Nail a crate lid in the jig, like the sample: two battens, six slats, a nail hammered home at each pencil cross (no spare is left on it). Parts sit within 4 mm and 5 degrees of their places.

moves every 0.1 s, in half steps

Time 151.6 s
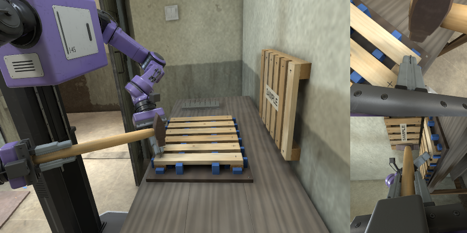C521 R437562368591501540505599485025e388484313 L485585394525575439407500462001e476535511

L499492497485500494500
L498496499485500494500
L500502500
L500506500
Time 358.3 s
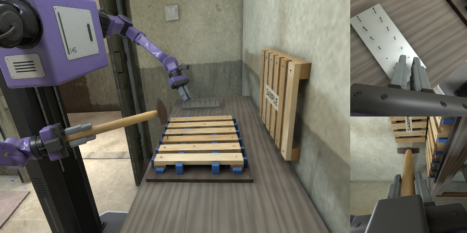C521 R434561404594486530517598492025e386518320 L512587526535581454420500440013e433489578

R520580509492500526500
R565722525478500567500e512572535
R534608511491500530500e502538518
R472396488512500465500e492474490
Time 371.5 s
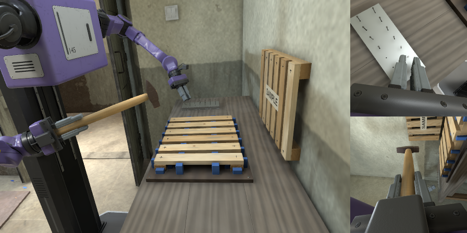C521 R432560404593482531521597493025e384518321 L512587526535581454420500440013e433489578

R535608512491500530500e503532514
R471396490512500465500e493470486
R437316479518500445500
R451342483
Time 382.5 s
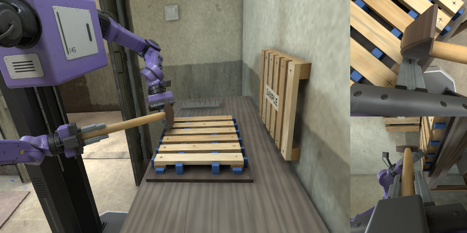C521 R442570415592497539509599486025e387525324 L490585437523581446407501462001e470522548

R499424497
R502436497
hold
R501488498503500492500
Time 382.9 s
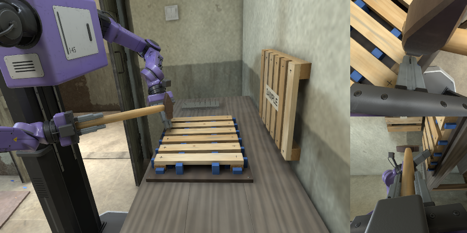C521 R442562414592500539506599485025e388519320 L490585437522581446407501462001e470522548

hold
hold
hold
R499566504501500496500e491538520
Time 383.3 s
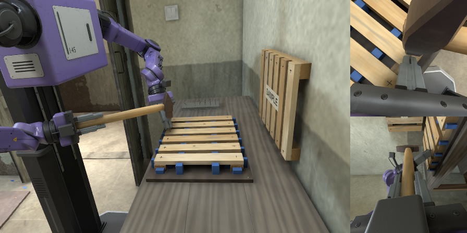C521 R442562414592500540507599485025e388519320 L490585437522581446407501462001e470522548

R498610506
R499558504
R501454498
R502418497497500505500
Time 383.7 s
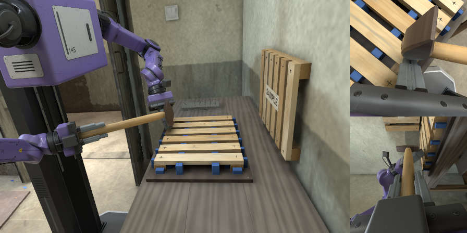C521 R441568415592500540506599485025e387524324 L490585437523581446407501462001e470522548

R502430497
hold
hold
hold
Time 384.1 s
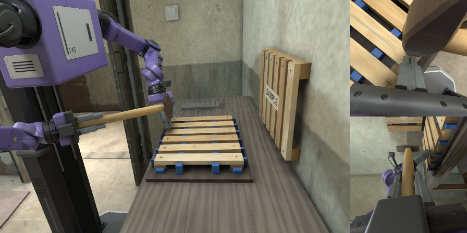C521 R442562414592500540506599484025e387519320 L490585437523581446407501462001e470522548

hold
hold
R501558503
R499600504
R501552503501498496500
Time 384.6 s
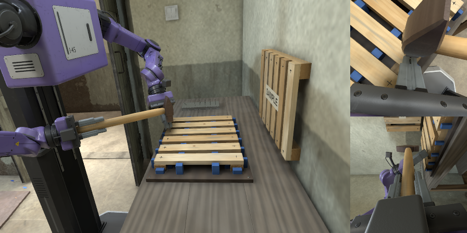C521 R441568415592499539507599484025e387523323 L490585437522581446407501462001e470522548

R501460498
R501422498
R501434498499500497500
hold
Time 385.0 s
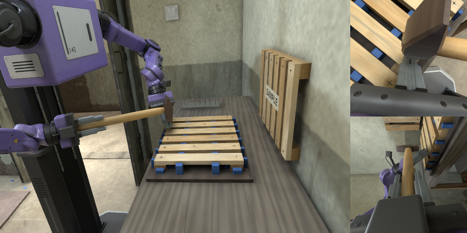C521 R441563415591501540506598484025e388519320 L490585437522581446407500462001e470522548

hold
hold
hold
R501476503507500486500 L499506502502500501512
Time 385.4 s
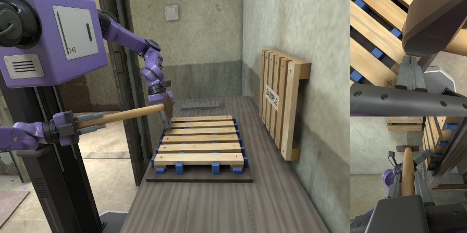C521 R442562414592500540507598483025e388519320 L490585437522581446407501462001e470522548

R498456506514500476500e492506502 L497502505
R497438508520500467500 L490478522
R494436508520500467500 L480452547
R495452507514500476500 L470436572
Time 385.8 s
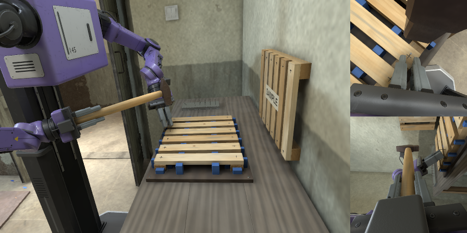C521 R441554415591486539519598491025e387520321 L489583439522582447407500462013e469520551

L465438583
L472456566
hold
L493490514
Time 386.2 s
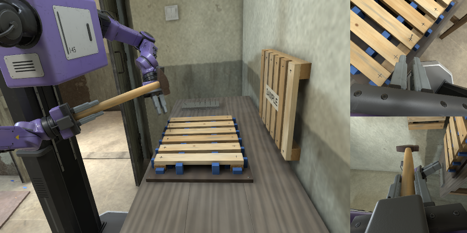C521 R441551416590481539523597494025e387520321 L485574450522582447408500462013e462512561

hold
hold
hold
R499482502505500489500
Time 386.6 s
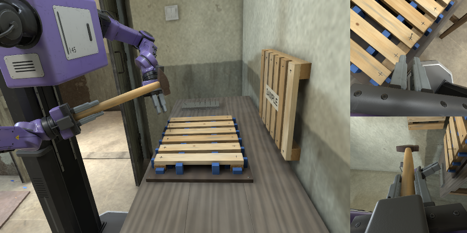C521 R441551416590481539523597494025e387520321 L485574451522582447407500462013e462512561

R500468500507500486500
R502468501
R500502500502500497500
R497638501486500539500
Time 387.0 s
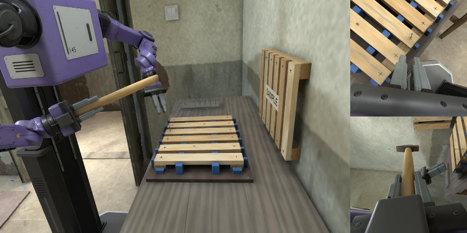C521 R441548416589477539527596496025e387520321 L485574451522582447407500462013e462512561

R491742499473500569500
R496628499486498534500e495520511
R500426500511498473500e497486491
R501342498519500455500e497466479
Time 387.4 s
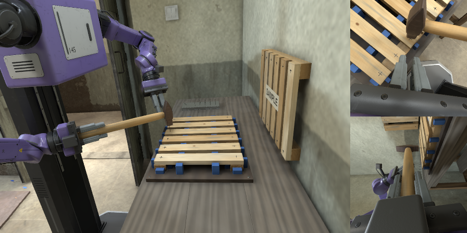C521 R441568416591497540508599488025e387524323 L484574451522582447407500462013e462512561

R504362501e501476484
R500438500
hold
hold
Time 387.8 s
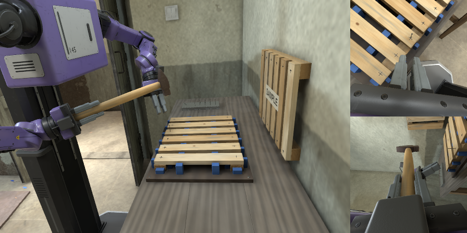C521 R441551416590481539523597495025e387520321 L485574451522582447407500462013e462512561

hold
hold
R481482492505500489500 L521504543500496500500
R464472485509500487500 L543506585500492500500
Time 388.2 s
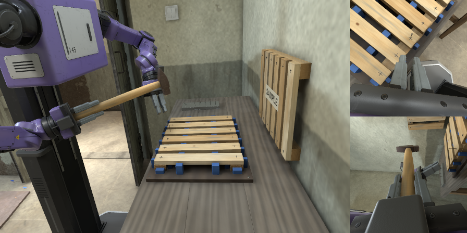C521 R441551415590480539523597495025e387520321 L485574452522582447408500462013e461511562

R464470485 L562508622500488500500
R482506495501498498500 L566508637500488500500
R523638513484498538500 L567508640500488500500
R549740521471500567500 L570508639500488500500
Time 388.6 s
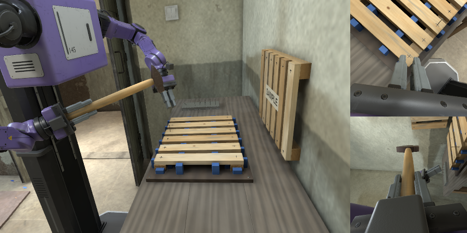C521 R437552414590481539522597495025e386519321 L495576471525582448410500456013e450500572

R525612510490500529500e502534516 L571508638498488499500
R479402488515500467500e493474486 L572508639498486499500
R455320481522500447500 L570510642500486500500
R471370490517500458500 L568508641500486500500
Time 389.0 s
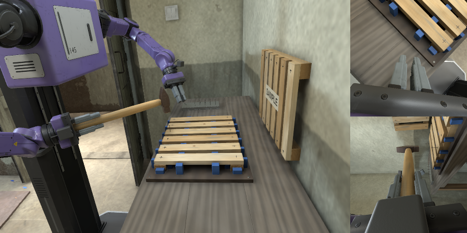C521 R439556414591486539518598494025e386520321 L506577493529582450413500450013e441493576

R513578509493500517500 L568508641500488500500
R546720522474500562500 L570508639500488500500
R526608508490500529500e503530514 L570510639500488500500
R482400490515500467500e495472482 L569512637500488500500
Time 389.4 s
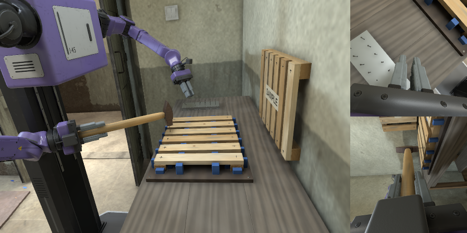C521 R442571416592499540506599489025e387525324 L517579515532582452417500445013e437490577

R457320481522500447500 L561534624498488499500
R472372488515500460500 L549552601499490497500
R515584510492500519500 L531552567
R546728522473500564500
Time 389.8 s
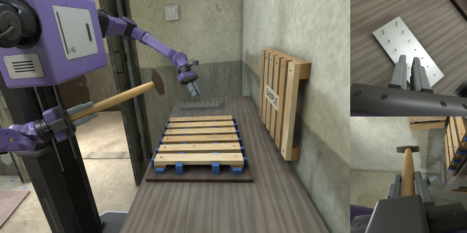C521 R437554414590482539522597495025e386520321 L525585533535581453420500440013e440492576

R525612510489500531500e502532516
R479396488515500464500e496474485
R456314480523500448500e488440468
R472364488518500459500e494460477
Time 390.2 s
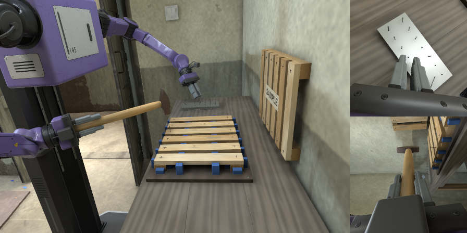C521 R439557414591487540517598493025e386520321 L526587534535581454420500440013e441493576

R513582509493500517500e500528514 L500500500
R543728522473500564500e505566535
R519614508488500528500
R471398485516500465500
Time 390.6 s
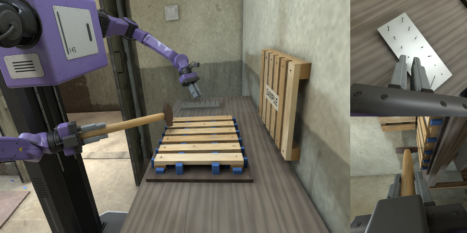C521 R442572416592499540506599489026e386526325 L527587534535581454420500440013e441493576

R446316476523500448500
R467366485517500461500
R521578512493500517500e500530514
R562722530474500562500e505572539
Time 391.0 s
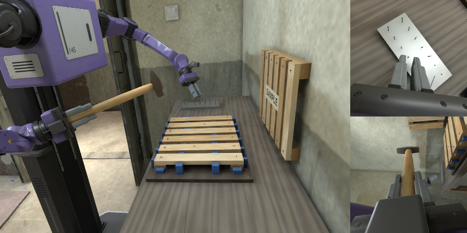C521 R436555414590483540521598495025e386519321 L526587534536581454420500440013e441493576

R531608514488500528500
R473398486515500464500
R443318473522500447500
R462368484518500459500
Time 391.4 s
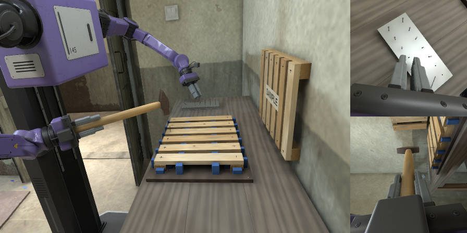C521 R438558414591487540517598493025e386520321 L527587534535581454420500440013e441493576

R519578511493500517500e500528514
R562722530475500565500e507570539
R533614515487500533500e499534519
R476410489513500470500
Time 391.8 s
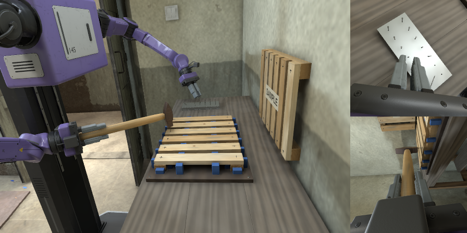C521 R442573416592500540505599489026e387526325 L527587534535581454420500440013e441493576

R446330476521500451500
R457354481
R480432491510500478500
hold
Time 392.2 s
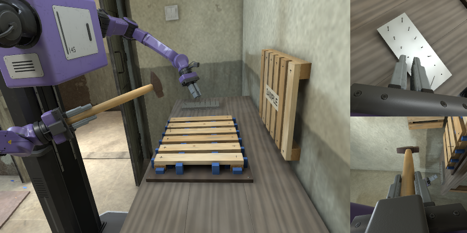C521 R435552413590479539524597497025e386519321 L526587534535581454420500440013e441493576

hold
hold
hold
hold
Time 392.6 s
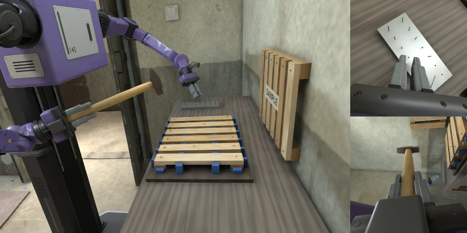C521 R436551413589478539525597497025e386518321 L527587534535581454420500440013e441493576

hold
R499490497506500495500
R504510498507500500500
R538636516490502539500
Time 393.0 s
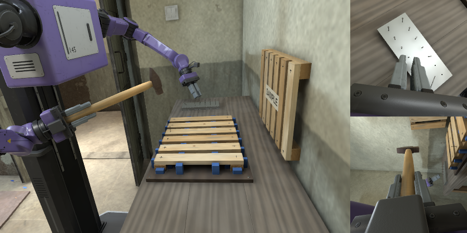C521 R436552413590479539524597498025e386518321 L527587534535581454420500440013e441493576

R565738530475502568500
R531612514489500531500e500534517
R473398486514500466500
R442318475523498448500
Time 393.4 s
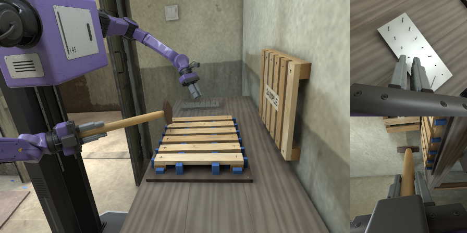C521 R439564414592492539511599494025e386524324 L527587534535581454420500440013e441493576

R462370484518500459500
R519580511493500517500
R560722529473500564500e510570538
R531608514487500530500e502532516
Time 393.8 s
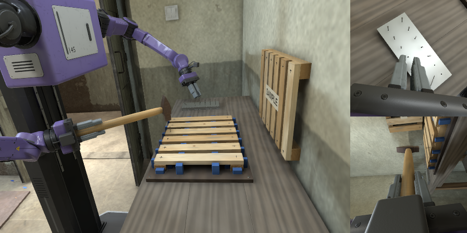C521 R441572416592501539503600491026e387524323 L526587534535581454420500440013e441493576

R473398486514500466500e495470482
R442318475523500448500e489436463
R461368483518500459500
R519578511493500517500
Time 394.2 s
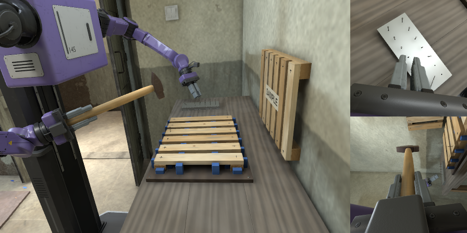C521 R436554413590479538523597499025e386519321 L526587534536581454420500440013e441493576

R562722530473500564500
R533608515487500530500
R473396486514500466500e492470483
R443316473522498447500
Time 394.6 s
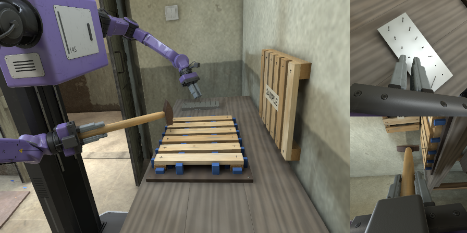C521 R439564414592492539511599494025e387525324 L527587534535581454420500440013e441493576

R461368483518500459500
R519578511493500517500
R562722530475500565500
R533608515489500531500e503532517
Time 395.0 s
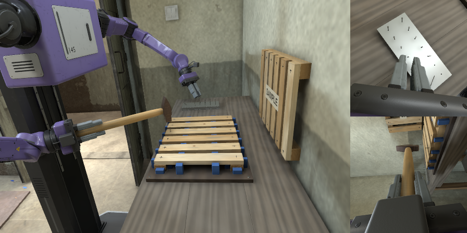C521 R441573416592501539503600491026e386524323 L526587534535581454420500440013e441493576

R473396486515500464500e492470483
R440316474522498447500
R461368483515500460500
R519578511492500519500
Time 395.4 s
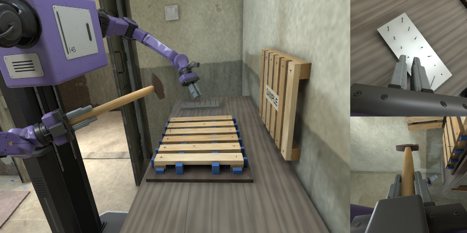C521 R436554413590479538523597499025e386520321 L526587534536581454420500440013e441493576

R562722530473500564500
R533608515490500529500e500534517
R473396486515500464500
R440316474522498447500
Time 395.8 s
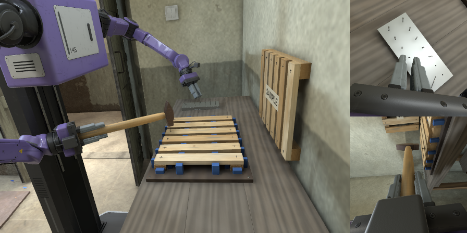C521 R439565414592493539511599494025e386525324 L527587534535581454420500440013e441493576

R461366483517500458500
R519578511493500517500
R562720530473500564500e509570540
R533608515489500531500 L502502501
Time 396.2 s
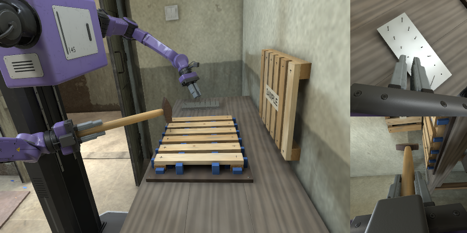C521 R441573416592501539503599490026e386524324 L526587534535581454420500440013e441493576

R473396486515500464500
R443316473522498447500
R462368481517500458500
R519578511493500517500e497528515
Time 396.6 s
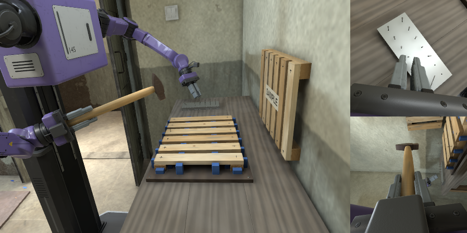C521 R436554413590479538523597499025e386520321 L526587534536581454420500440013e441493576

R562722530473500564500
R535614516487500533500
R476410489513500470500
R446324476522500447500
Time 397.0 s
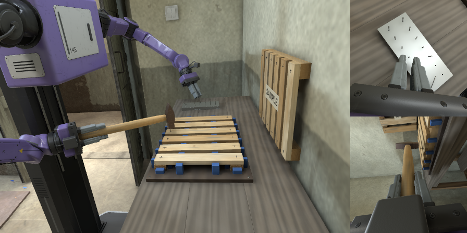C521 R440566415592494539509599493025e386525324 L527587534535581454420500440013e441493576

R456352480521500451500
hold
hold
R502490501502500494500
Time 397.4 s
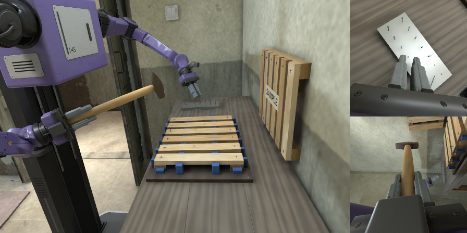C521 R436553413590479538523597500025e386520321 L526587534535581454420500440013e441493576

hold
hold
hold
hold
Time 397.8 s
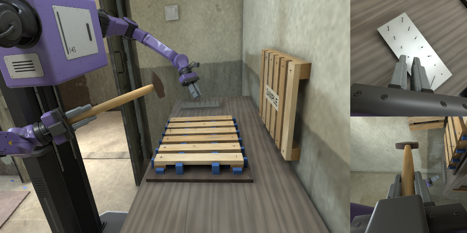C521 R436553413590478538523597500025e386520321 L526587534535581454420500440013e441493576

R495492507495496489500
R492486512490494486500
R489486512
R500514510492498497500
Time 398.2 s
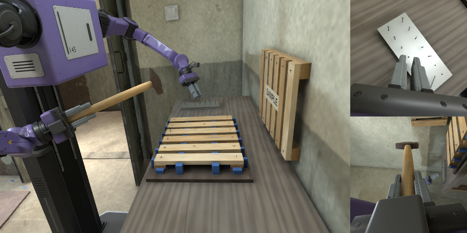C521 R435552414588477542527596496025e386519321 L526587534535581454420500440013e441493576

R537644523480500540500e500546524
R565744532470500569500e506576545
R531614514489500531500e498536521
R473400486514500466500e492470483
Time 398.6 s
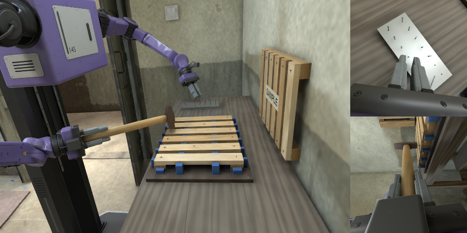C521 R441574418590498543508599487025e387527326 L526587534535581454420500440013e441493576

R446318473523500448500
R464368482518500459500
R519578511493500517500
R559722531473500564500
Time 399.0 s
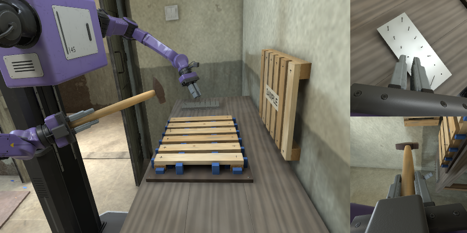C521 R437563416590488542517598491025e386521322 L526587534536581454420500440013e441493576

R531608514487500530500e502534518
R475396488514500466500
R443316473523500448500
R456342480523500453500
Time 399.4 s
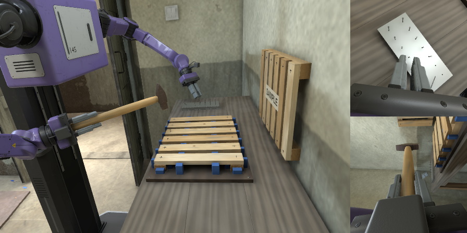C521 R436557415589483542522597492025e386521322 L527587534535581454420500440013e441493576

hold
R494474498505500489500
R500488500
hold
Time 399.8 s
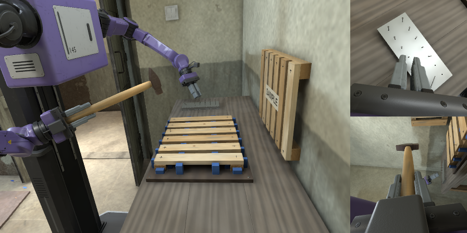C521 R435552415588477541527596495025e386519321 L527587534535581454420500440013e441493576

hold
hold
hold
R502498497509500497500
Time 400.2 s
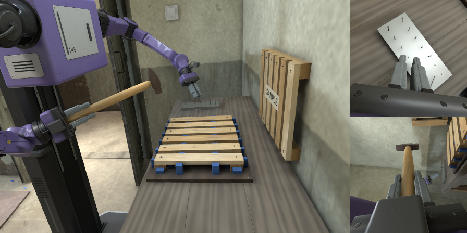C521 R434552414588477541527596495025e386519321 L526587534535581454420500440013e441493576

R511524498511500505500
R545648516497500544500
R569746530479500573500e510576543
R531614514490500532500e499534519
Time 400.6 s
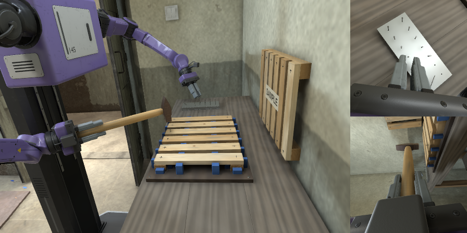C521 R441574417591501541503600492026e387525324 L526587534535581454420500440013e441493576

R473400486515500467500e490470483
R443318473522500447500
R462368484518500459500
R519578511493500517500
